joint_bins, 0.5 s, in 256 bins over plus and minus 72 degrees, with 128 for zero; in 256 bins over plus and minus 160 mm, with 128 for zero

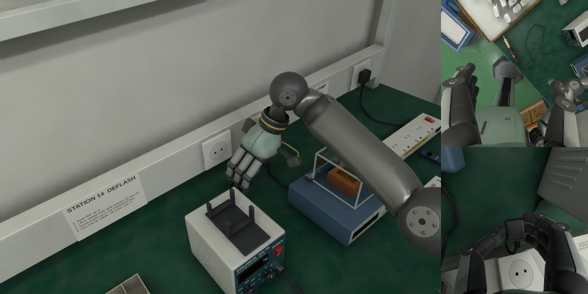R joints 53 27 57 52 -53 -101 -63, 618 -640 71, 38 13 -92, 48 82 31, 30, tips 0 -23 144, 23 23 146, 0 25 146, -23 25 146. L joints 161 -14 -136 71 -48 84 -92, 481 -69 462, 0 0 -100, 0 -100 0, 126, tips 0 76 145, 23 -74 147, 0 -74 147, -23 -74 147. Torso joints 621. Camera 558 -70 626, 15 -77 -62, -99 -14 -7

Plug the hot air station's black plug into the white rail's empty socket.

123 117 130 151 162 130 176 29 128 127 128 128 129 127 128 128 128 128 129 128 128 128 128 128 128 128 128 255 128 128 128 128 128 128 128 128 128 128 128 128 128
